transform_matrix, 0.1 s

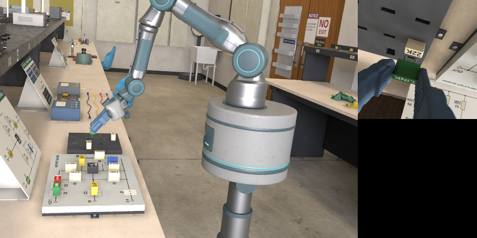R 610 -180 113, 63 6 -77, -10 100 0, 37. Base. Camera 498 1468 597, -14 -96 -24, -99 12 9
matrix: -0.770 -0.096 0.631 0.610 -0.076 0.995 0.059 -0.180 -0.634 -0.002 -0.773 0.113; gripper: 0.037
base: 0.000 0.000 0.000

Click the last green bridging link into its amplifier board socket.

matrix: -0.768 -0.101 0.632 0.588 -0.078 0.995 0.064 -0.116 -0.635 0.000 -0.772 0.119; gripper: 0.027
